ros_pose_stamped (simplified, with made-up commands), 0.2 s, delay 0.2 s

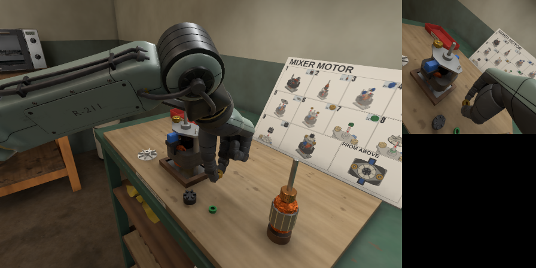R 677 9 82, 0 1 -100, 80 60 0, 5, tips 20 39 148, 23 72 150, 9 54 76, -13 52 68. Camera 524 -346 350, 27 86 -43, 96 -29 2
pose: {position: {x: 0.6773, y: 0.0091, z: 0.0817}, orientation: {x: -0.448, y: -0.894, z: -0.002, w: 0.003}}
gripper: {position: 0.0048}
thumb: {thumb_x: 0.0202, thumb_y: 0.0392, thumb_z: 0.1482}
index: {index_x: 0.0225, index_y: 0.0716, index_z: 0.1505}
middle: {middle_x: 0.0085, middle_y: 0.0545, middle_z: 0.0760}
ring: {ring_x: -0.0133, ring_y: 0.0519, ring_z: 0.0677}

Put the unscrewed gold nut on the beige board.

pose: {position: {x: 0.6787, y: 0.0064, z: 0.0419}, orientation: {x: -0.517, y: -0.856, z: -0.001, w: 0.000}}
gripper: {position: 0.0000}
thumb: {thumb_x: 0.0232, thumb_y: 0.0564, thumb_z: 0.1424}
index: {index_x: 0.0246, index_y: 0.0533, index_z: 0.1441}
middle: {middle_x: 0.0085, middle_y: 0.0546, middle_z: 0.0760}
ring: {ring_x: -0.0133, ring_y: 0.0520, ring_z: 0.0677}
